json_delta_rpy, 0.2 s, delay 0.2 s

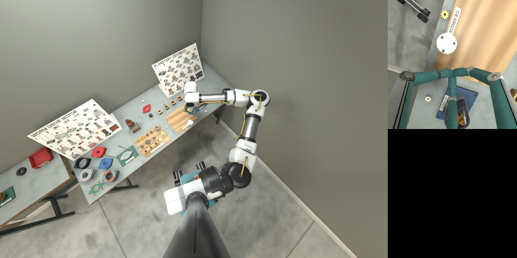R 555 -168 94, 1 0 -100, 98 18 1, 0, tips 0 -6 199, 6 4 200, -6 3 199. Base. Camera 87 -26 1013, 34 -12 -93, -33 -94 0

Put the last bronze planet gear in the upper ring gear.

{"arm": {"position": {"x": -29.3, "y": 22.9, "z": -16.5}, "rotation": {"roll": -0.3, "pitch": 0.5, "yaw": 3.2}, "grip": 0.10, "thumb": {"thumb_x": 0.0, "thumb_y": -3.8, "thumb_z": 0.3}, "index": {"index_x": 3.5, "index_y": 2.8, "index_z": 0.2}, "middle": {"middle_x": -3.7, "middle_y": 2.0, "middle_z": 0.1}}}
